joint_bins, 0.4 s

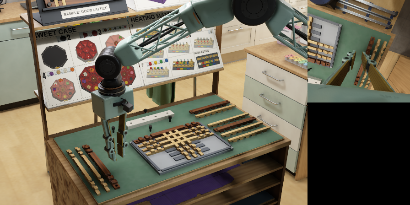R joints -55 52 69 0 60 45, 585 784 94, -1 -2 -100, -18 98 -2, 26. Torso joints 87. Base. Camera -620 1306 950, 78 -43 -45, -49 -87 0

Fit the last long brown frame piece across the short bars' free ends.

123 140 109 128 134 165 37 128 128 128 128
